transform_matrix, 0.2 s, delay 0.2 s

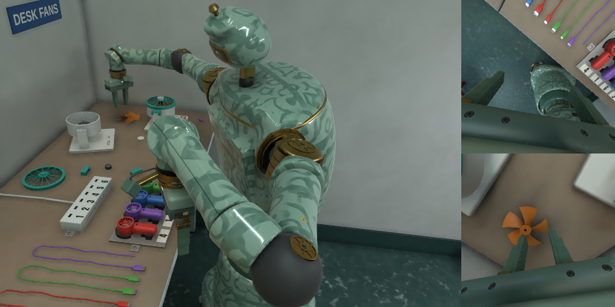R 400 -716 83, 0 1 -100, 87 50 0, 37. L 369 235 205, 0 0 -100, 0 -100 0, 110. Base. Camera 479 758 707, -33 -79 -51, -94 35 7
right matrix: -0.501 0.865 0.000 0.400 0.865 0.501 0.005 -0.716 0.005 0.003 -1.000 0.083; gripper: 0.037
left matrix: 1.000 0.002 -0.001 0.369 0.002 -1.000 -0.002 0.235 -0.001 0.002 -1.000 0.205; gripper: 0.110
base: 0.000 0.000 0.000

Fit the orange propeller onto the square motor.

right matrix: -0.578 0.816 0.006 0.387 0.816 0.578 0.005 -0.730 0.000 0.008 -1.000 0.059
left matrix: 1.000 0.002 -0.001 0.369 0.002 -1.000 -0.001 0.235 -0.001 0.001 -1.000 0.205
